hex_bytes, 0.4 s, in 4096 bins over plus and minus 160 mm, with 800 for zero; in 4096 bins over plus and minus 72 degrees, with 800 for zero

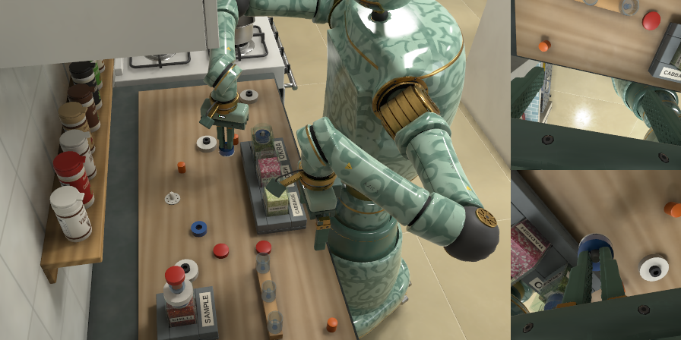R -77 894 976, -1 100 -1, -97 0 23, 11. L 113 797 641, 1 100 0, -16 0 99, 110. Base. Camera 1037, 0 71 70, 100 0 0

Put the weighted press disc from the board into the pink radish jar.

8604215C2800800800FFA800800800800800800000800800800
